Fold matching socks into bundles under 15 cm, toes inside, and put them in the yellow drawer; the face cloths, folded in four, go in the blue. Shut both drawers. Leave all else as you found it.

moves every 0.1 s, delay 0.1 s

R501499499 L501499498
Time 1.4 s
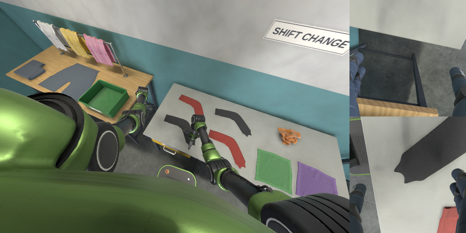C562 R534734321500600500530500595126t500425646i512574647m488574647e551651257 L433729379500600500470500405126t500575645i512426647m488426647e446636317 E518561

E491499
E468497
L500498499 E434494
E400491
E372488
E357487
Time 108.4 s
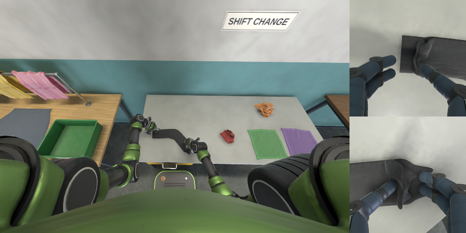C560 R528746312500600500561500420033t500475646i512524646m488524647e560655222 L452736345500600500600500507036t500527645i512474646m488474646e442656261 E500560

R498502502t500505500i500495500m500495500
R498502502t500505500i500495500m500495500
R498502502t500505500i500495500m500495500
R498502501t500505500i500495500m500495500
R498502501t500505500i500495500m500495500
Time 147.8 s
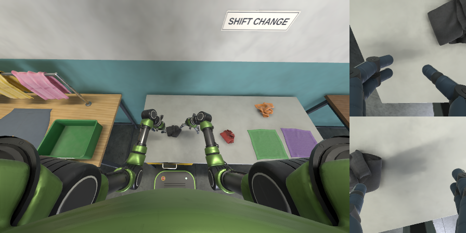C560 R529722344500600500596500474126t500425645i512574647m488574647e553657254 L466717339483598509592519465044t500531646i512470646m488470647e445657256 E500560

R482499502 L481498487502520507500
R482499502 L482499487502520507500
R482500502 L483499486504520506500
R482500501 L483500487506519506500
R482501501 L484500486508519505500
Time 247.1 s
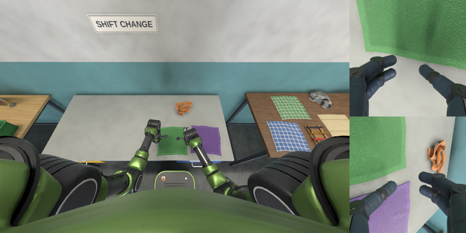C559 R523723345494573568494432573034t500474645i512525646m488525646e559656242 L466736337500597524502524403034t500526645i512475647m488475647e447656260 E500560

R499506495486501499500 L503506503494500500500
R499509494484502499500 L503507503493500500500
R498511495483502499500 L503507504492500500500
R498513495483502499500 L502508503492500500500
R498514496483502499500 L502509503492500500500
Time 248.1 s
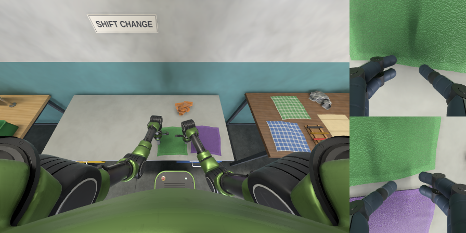C559 R522733341498595532496468595034t500474645i512525646m488525646e551656262 L468742339500600505502505400034t500526645i512475647m488475647e451652277 E500560

R499523499482502499500 L501512499
R500523500483502499500 L500512499
R500524500484501499500 L500514498
R500525500487501500500 L500514499
R500526500489500500500 L500514499
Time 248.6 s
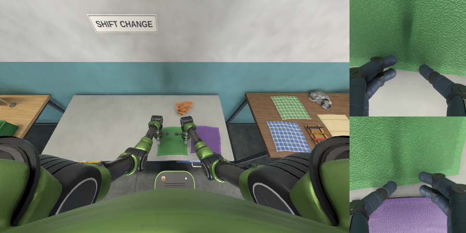C559 R522742341500599512498488599034t500474645i512525646m488525646e547653275 L468747339500600500502500400034t500526645i512475647m488475647e451651282 E500560

R500524500492500500500 L500512499
R500521499494500500500 L500510499
hold
R500507498498500500500
R500502499
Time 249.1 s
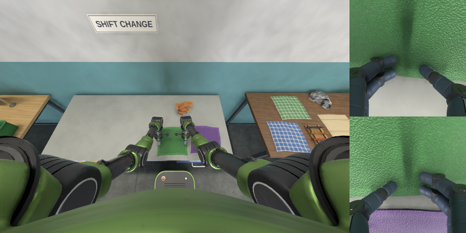C561 R520751333500600501498499600034t500474645i512525646m488525646e541647281 L466751332500600500502500400034t500526645i512475647m488476647e450649278 E500560

Rt500499500 Lm500499500
hold
Li500499500
Rt500503500i500496500m500496500 Lt500496500i500504500m500504500
Rt500504500 L500502499t500495500i500505500
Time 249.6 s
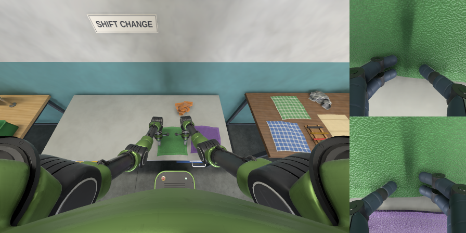C559 R522751341500600500498500600033t500474645i512524646m488525646e543647290 L468751340500600500502500400033t500526645i512476646m488476646e452650285 E500560

R501502498i500496500m500495500 L500503499m500504500
Rt500504500i500496500m500495500 L500503498t500495500i500505500m500504500
Rt500504500i500496500 L500504498t500495500i500505500m500504500
R500503499t500504500i500496500m500496500 Lm500504500
Rt500504500i500496500m500496500 Lt500496500i500504500m500504500
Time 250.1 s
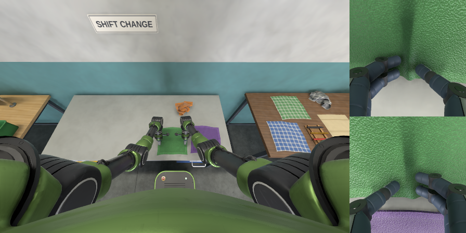C559 R522751341500600500498500600022t500480645i512519646m488519646e543647290 L468751340500600500502500400021t500520645i512482646m488481646e452649286 E500560

R500502499t500504500m500496500 Lt500496500i500504500
Ri500497501m500496501 Li500504501m500503501
Rt500504501i500497501m500496501 Lt500496501i500504501m500503501
Ri500496500m500496500 Li500504501m500503501
Rt500504500i500495500m500495500 Lt500496500i500505500m500504500
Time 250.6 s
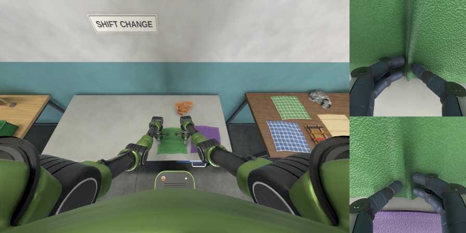C559 R522751341500600500498500600013t500484646i512515646m488514647e543647291 L468751340500600501502501400010t500514645i512488647m488486646e452649287 E500560

Rt500506500i500495500m500495500 Lt500495500i500505500m500505500
Rm500495500 Lt500495500i500505500
Rt500505500i500496500m500495500 Lt500501500i500505500m500504500
Rt500500499i500496501m500495500 Lt500501500i500506500m500505500
Rm500494500 Li500501500m500505500
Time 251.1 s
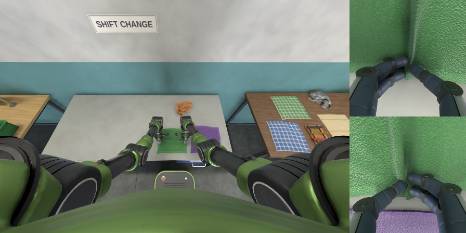C559 R522751341500600500498500600004t500488646i512509646m488509647e543647291 L468751341500600501502501400004t500513645i512492647m488491647e452649287 E500560

Ri500495500 Lm500505500
Ri500495500m500494500 Lm500505500
Rt500501500i500495500m500499499 Lm500506500
Rt500501500i500495500 Lt500488495i500510496m500509496
Rt500507497i500495498m500493497 Lt500476487i500520490m500518490
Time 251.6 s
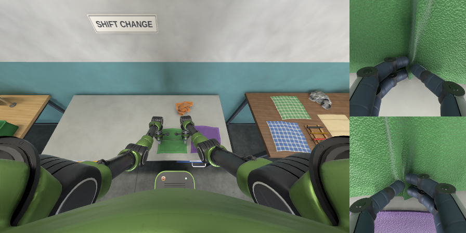C559 R521751341500600500498500600003t500485646i512504647m488506647e543647291 L468751340500600501502501400003t500513646i512492647m488494647e452649286 E500560

Rt500520490i500486492m500483492 Lt500467479i500527485m500526484
Rt500530482i500478486m500474486 Lm500525485
Rt500531480i500476485m500475485
Rt500529482i500477486
Lt500470481
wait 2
R500499498 L499500496
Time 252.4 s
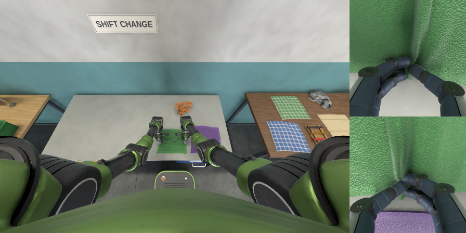C559 R522751341500600500498500600000t500489643i512502645m488501645e543647291 L468752340500600501502501400000t500511644i512495646m488495646e452649286 E500560

R500495498501500500500 L499496496500500500500
R501488498 L499490497501500500500
R501482499503500500500 L499483498502500500500i500524486
R501477499503500500500 L499477499503500500500
R500475499505500500500 L500475499504500500500
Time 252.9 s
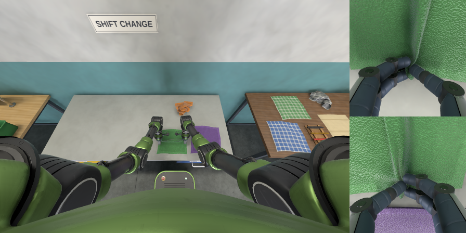C561 R520748333500600502498498600000t500489643i512502645m488501645e542648279 L467748332500600502502502400000t500511644i512495646m488496646e450650275 E500560

R500474500505500500500 L500474500505500500500
R500474501507500500500 L500475501506500500500
R501474502507500500500 L499475502507500500500
R501475503508500500500 L499475503508500500500
R501475503508500500500 L499475502508500500500
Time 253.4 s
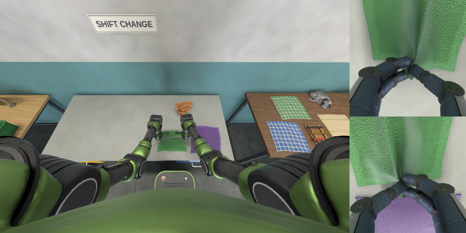C559 R522737342500599510498490599000t500489643i512502645m488501645e547653276 L468738341500599510502510401000t500511644i512495646m488495646e450654272 E500560

R500476503508500500500 L500475503509500500500
R500476504509500500500 L500476504509500501500
R500476504509500500500 L500476505509500501500
R500476506509500500500 L499477506509500501500
R500477507509500500500 L499477507509500500500
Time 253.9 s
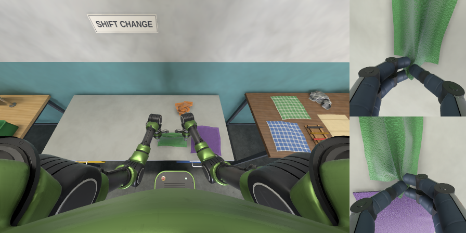C559 R522729344500598520498480598000t500489643i512502645m488501645e549654270 L468730343500598521502521402000t500510644i512495646m488495646e448655266 E500560

R500478509509500500500 L499478508509500500500
R500480510509500500500 L500479510509500500500
R500482509508500500500 L500482509508500500500
R500484508507500500500 L500485508506500500500
R500489506 L499489506504500500500
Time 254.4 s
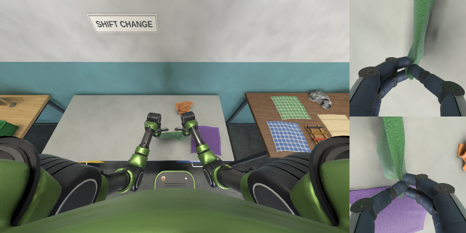C559 R521721348500595531498469595000t500490643i512502645m488501645e550655266 L468722346500595531502531405000t500510644i512495646m488495646e447656262 E500560

R500493503503500500500
hold
hold
R501500499
hold
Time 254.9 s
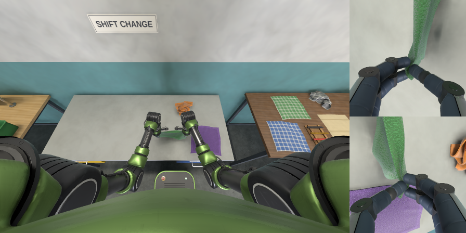C559 R521719349500594534498466594000t500490643i512502645m488501645e550655265 L468720348500594534502534406000t500510644i512495646m488495646e447656262 E500560

hold
hold
hold
hold
hold
hold
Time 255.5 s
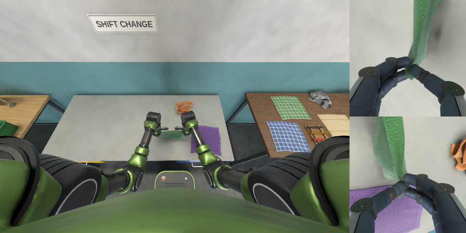C559 R521719349500594534498466594000t500490643i512502645m488501645e550655265 L468720348500594534502534406000t500510644i512495646m488495646e447656262 E500560

L500499499
hold
hold
hold
hold
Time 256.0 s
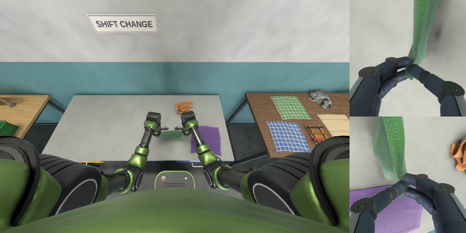C559 R521719349500594534498466594000t500490643i512502645m488501645e550655265 L468720348500594534502534406000t500510644i512495646m488495646e447656262 E500560

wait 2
R500502496 L500502496501500500500
R501504493 L500505493
R501508488501500500500 L500508489502500501500
R501510485502500500500 L500511485
R501512483 L500512483502500500500
R501512483502500500500 L501512482502500500500
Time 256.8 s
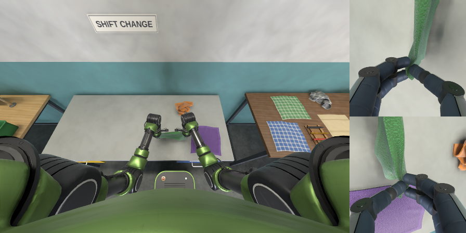C559 R521722346500594535498465594000t500490643i512502645m488501645e551656261 L468722345499594535502535406000t500510644i512495646m488495646e446656258 E500560

R501512482502500500500 L500512482
R501512483 L500512482502500500500
R501512482502500500500 L500513481
R500512482 L500513481502500500500
R501512481502500500500 L501512481
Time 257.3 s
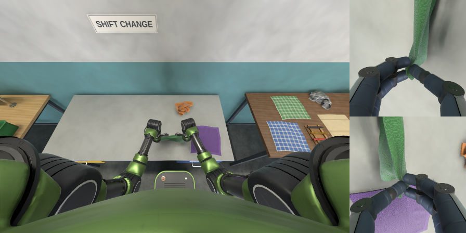C559 R522726341500593537499463593000t500490643i512502645m488501645e553656257 L468727339499593537502537407000t500510644i512495646m488495646e445656253 E500560

R501512481502499500500 L500512481502500500500
R501513482502499500500 L500512482
R501513482502500500500 L500513482502500500500
R501514483502500500500 L500513483
R501514483502500500500 L500514483502500500500
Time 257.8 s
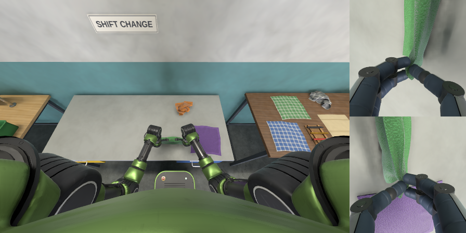C559 R522732333500592539498461592000t500490643i512502645m488501645e556656249 L468732332499592540502540408000t500510643i512495646m488495646e443656245 E500560

R501514483502500500500 L500514483
R501514483 L501514483502500500500
R501514483502500500500 L500515483
R501514483 L500515483502500500500
R501515483502500500500 L500515483
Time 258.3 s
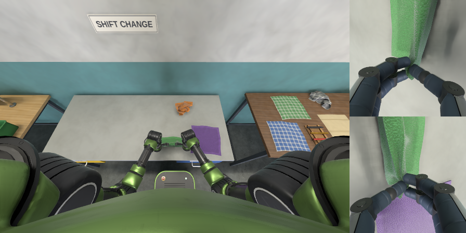C559 R522737327500591541498459591000t500490643i512502645m488501645e558656245 L469737326499591542502542409000t500510643i512495646m488495646e441656241 E500560

R500514484502500500500 L500514483502501500500
R500514484 L501514484
R501514483502500501500 L500514484502500500500
R501515483502500501500 L500514483502500500500
R501515484503500500500 L500514483502500500500
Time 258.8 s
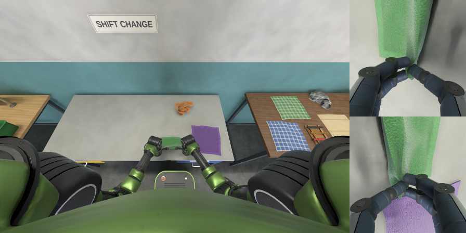C559 R522742322500590543498457590000t500490643i512502645m488501645e560656242 L469743321500590543502543410000t500510643i512495646m488495646e439655237 E500560

R501514484 L500514484503500500500
R501513486503499500500 L500514485
R501511488 L500512488502500500500
R500510490 L500510490502500500500
R501507493501500500500
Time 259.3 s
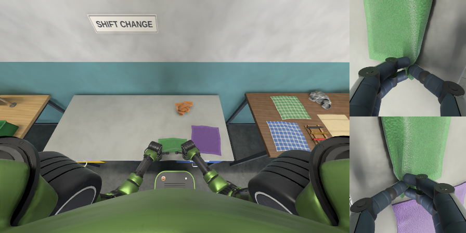C559 R522748316499589546498454589000t500490643i512502645m488501645e563655239 L469748315499589546502546411000t500510643i512495646m488495646e437654234 E500560

L500503496
hold
R500500499
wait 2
R500500498t500524486i500481489m500481489 L500499498t500474485i500520488m500521488
R500499496t500510495i500497496m500498497 L500499496t500490494i500505495m500505495
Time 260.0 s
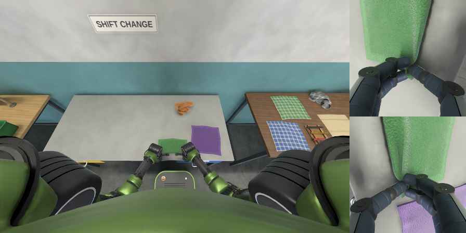C559 R522749315499588547498453588000t500490643i512502645m488501645e563655238 L469750314499588547502547412000t500510643i512495646m488495646e436654233 E500560

R500499495t500491501i500516501m500517501 L500499495t500509501i500487500m500487500
R500499494t500484503i500523502m500524502 L500499494t500516502i500480501m500480501
R500499494t500481503i500524502m500525502 L500498494t500519503i500479502m500479501
R500498494t500488502i500515501m500515501 L500498494t500512502i500487501m500486501
R500498494t500496500i500505500m500505500 L500498494t500504500i500495500m500495500
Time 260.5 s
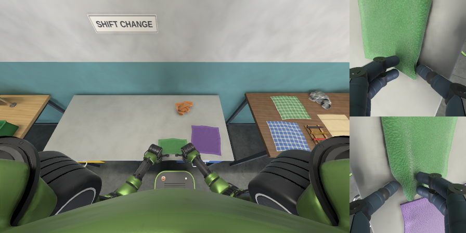C559 R522749314499588547498453588031t500475645i512524647m488523647e564655237 L469749312499588547502547412031t500524645i512477646m488477646e435654232 E500560

R501498494 L500499494t500501500
R501499494t500501500 L500499494i500501500m500501500
R500499494i500499500 L501499494
R500499494 L501499494
R500497495 L501498495
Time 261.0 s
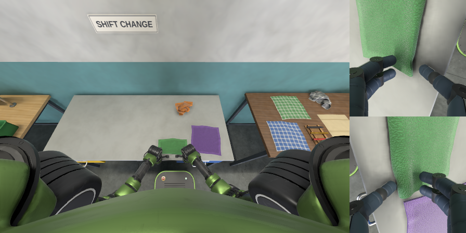C559 R522749311499588547498453588035t500474645i512526647m488525646e565655236 L469749310499588547502547412034t500526645i512475646m488475646e434653231 E500560

R500493496 L500494496
R500489497 L500489497
R500483498 L500483498
R500479499 L500478499
R500476501498500500500 L500476500498500500500
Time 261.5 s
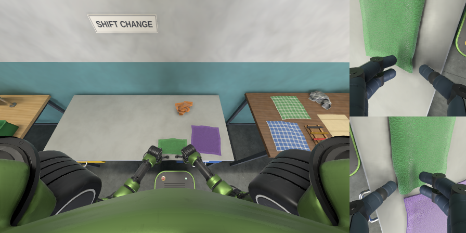C559 R522745310499588547498453588035t500474645i512525647m488525646e567654234 L469746309499588547502547412034t500526645i512475646m488475646e433653229 E500560

R500476503496500500500 L500475503496500500500
R500476507494500500500 L500476507494500500500
R500477511493500500500 L499477511493500500500
R500479514493500500500 L499479515493500500500
R500481516493500500500 L499481517493500500500
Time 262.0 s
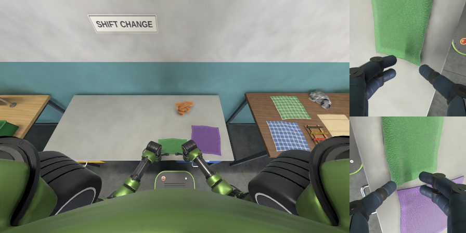C559 R522736313499591542498458591035t500474645i512525647m488525646e566654234 L469736311500591542502542409034t500526645i512475646m488475646e434653229 E500560

R500484516494500500500 L500484516493500500500
R499487514495500499500 L500487514494500500500
R500491510496500499500 L500491510
hold
hold
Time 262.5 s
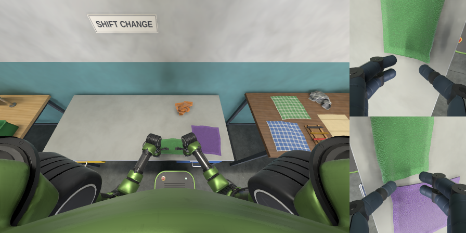C559 R522731317499594535498465594035t500474645i512525647m488525646e561655239 L469731316500594534502534406034t500526645i512475646m488475646e438655234 E500560

hold
hold
B500499500
B500493500
B501484500
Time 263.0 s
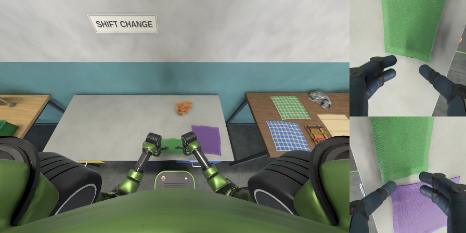C559 R523731318500594534498466594035t500474645i512525647m488525646e562656240 L469731317500594534502534406034t500526645i512475646m488475646e439655235 E500560

B501472500
L504499499 B502460500
B502450500
B502443500
B502438500
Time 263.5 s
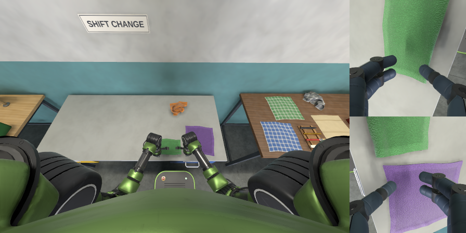C560 R527729311500594534497466594035t500474645i512525647m488525646e563654234 L473729310500594534502534406034t500526645i512475646m488475646e441653229 E500560

B502434501
B503434501
B502436500
B502440500
B502446500
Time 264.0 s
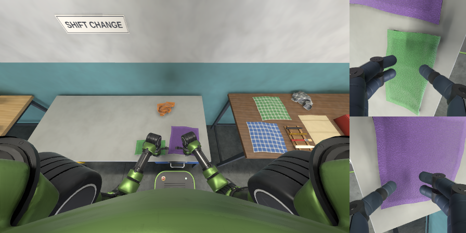C559 R523728313500594534498466594035t500474645i512525647m488525646e558653235 L469728312500594534502534406034t500526645i512475646m488475646e435652230 E500560

B502455500
B501465500
B501476500
B501488500
hold
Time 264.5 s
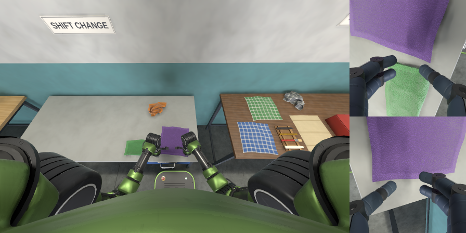C560 R522732310499594534497466594035t500474645i512525647m488525646e559656233 L468732309499594534502534406034t500526645i512475646m488475646e437656227 E500560

hold
hold
hold
hold
R504501504499500500500 L504500506499500500500
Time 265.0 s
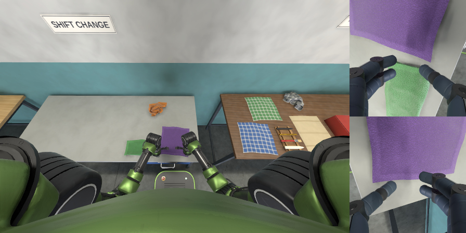C560 R520731313500594534498466594035t500474645i512525647m488525646e558656235 L466731312500594534501534406034t500526645i512475646m488475646e436655231 E500560

R504503509497501500500 L505501513497501500500
R505505516494502500500 L506503521495502500500
R505508520493502500500 L506505527493502500500
R506510523492503501500 L507507530492502500500
R506512523491503501500 L507508530492502501500
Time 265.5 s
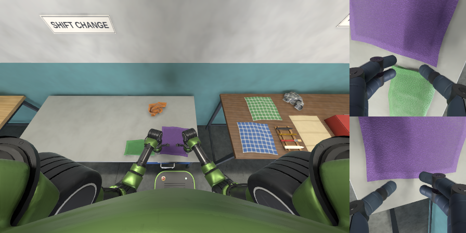C560 R524733315500596529499471596035t500474645i512525647m488525646e559657238 L471733315500596529501529404034t500526645i512475646m488475646e442657234 E500560

R506513521491503501500 L508510528492502501500
R506513520491503500500 L507511526492502501500
R505514517491502500500 L506513523492502500500
R504515516491502500500 L504514521492503500500
R502516515492503500500 L503515519492503500500
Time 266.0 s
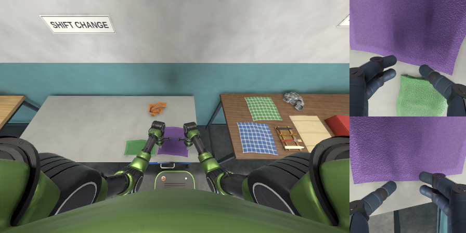C560 R528738324500599517502483598035t500474645i512525647m488525646e555656252 L475737327500598519498519402034t500526645i512475646m488475646e449656253 E500560

R501517514492503500500 L502516518492503500500
R501518512493503500500 L502518516492503500500
R501519511493503501500 L501520514492503500500
R501520509493502501500 L501521512492503501500
R500519508494502501500 L500522510493502501500
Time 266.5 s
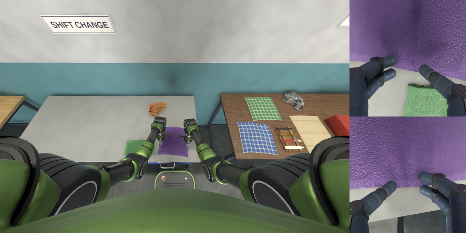C560 R528745329500600507506493600035t500474645i512525647m488525646e552654265 L476744333500600508494508400034t500526645i512475646m488475646e454653268 E500560

R500518506495502500500 L500520508494502501500
R500514504496502500500 L500517505495502500500
R500509502497501500500 L500511502
L500505500498501500500
hold
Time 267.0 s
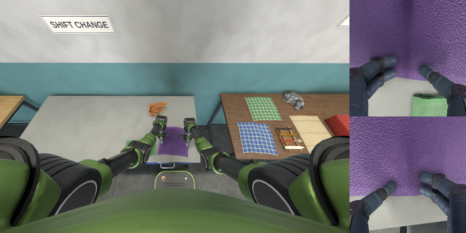C560 R528751331500600500508500600034t500474645i512525647m488525646e549650276 L476751336500600500492500400034t500526645i512475646m488475646e458647283 E500560

R500501499
hold
hold
hold
R500501499t500504500i500496500m500496500 L500501499t500497500i500504500m500504500
R500502499t500505500i500495500 Lt500496500
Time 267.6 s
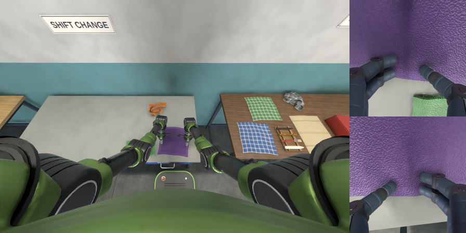C560 R528751332500600500508500600033t500474645i512525647m488525646e549650278 L476751336500600500491500400033t500526645i512475646m488475646e458647285 E500560

R500503499m500496500 L500502499i500504500m500505500
Rt500505500i500495500m500496500 Lt500496500i500504500m500504500
R500503498t500505500i500495500m500496500 L499502499t500496500i500504500m500504500
R500503498 Lt500496500i500504500m500504500
Rt500505500i500496500m500496500 Lt500496500i500504500m500504500
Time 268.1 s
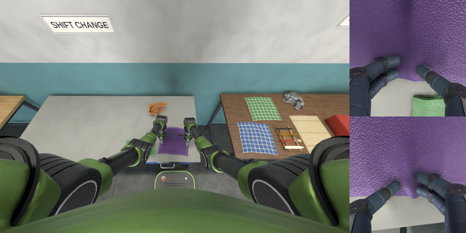C560 R527752330499600500508500600020t500481645i512518646m488519646e547651277 L474752334500600500491500400022t500520645i512481646m488481646e457648283 E500560

Rt500504500i500496500 Lt500496500i500504500
Rt500504500i500496500m500497500 L500502499t500496500i500504500m500504500
Rt500504501i500496501m500497501 Lt500496500i500504500
Rt500504501i500496501m500497501 Lt500496500i500504500m500504500
Rt500504500i500496500m500497500 Lt500496500i500505500
